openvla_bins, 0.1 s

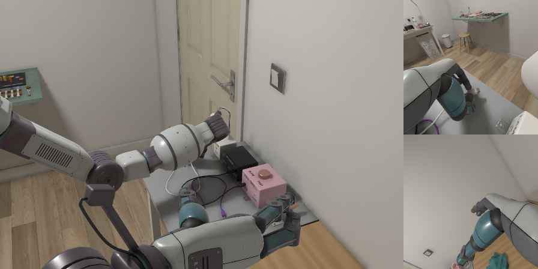R 47 94 585, 21 -26 94, 98 8 -20, 119, tips 21 -14 152, 30 130 154, 6 130 155. L -40 93 1722, 9 60 79, 99 1 -12, 2, tips 24 -41 132, 27 -73 135, 9 -54 82. Base. Camera 994, -1 -86 -51

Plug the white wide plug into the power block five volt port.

128 128 128 128 128 128 255 128 128 128 128 128 128 128 128 128 128 128 128 128 128 128 0 128 128 128 128 128 128 128 127 128 128 128 128
